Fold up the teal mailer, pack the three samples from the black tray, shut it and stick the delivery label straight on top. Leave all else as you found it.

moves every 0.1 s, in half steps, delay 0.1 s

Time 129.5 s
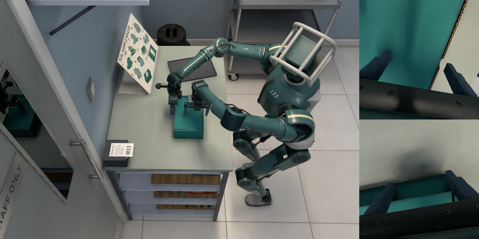C556 R487851512491600501503500600096e551784555 L519846494495600500600505497102e552767429

R493434536501500507500 L503452485500496500500
R504466530500500503469 L503462475501492504476
R505480532500500503500 L500472467502490509500
R506482533500500503471 L500476464502492509479e521470465
R506480536500500503500 L500476462502492509500
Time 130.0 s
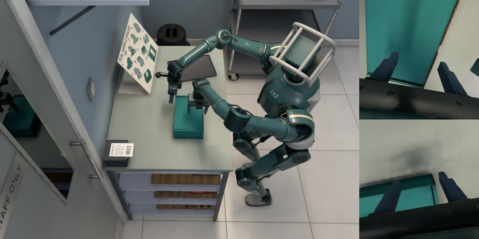C556 R486838521487599501503500600068e554776563 L520837488493600501600507501075e555761423

R507482538500500503473 L500474462500490510479
R507482535 L500476462500490510500
R507482535501500502475 L500476464500492510479
R507482535500500503500 L499476463502492509500
R507484535500500503500 L500476464502490509500
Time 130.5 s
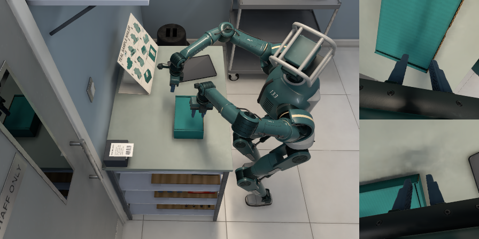C556 R488833532484599501503500600018e559772574 L520830477483598501598517510032e563754411

R505490522 L501486479501494507500
L501496494
hold
hold
L500500500
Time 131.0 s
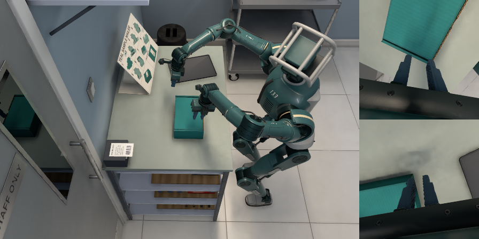C556 R488831535483599500503500600016e560771576 L520827473479598501597521514030e565753409

hold
R502500499
hold
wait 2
L498502501502500499500
L498504507506496498500
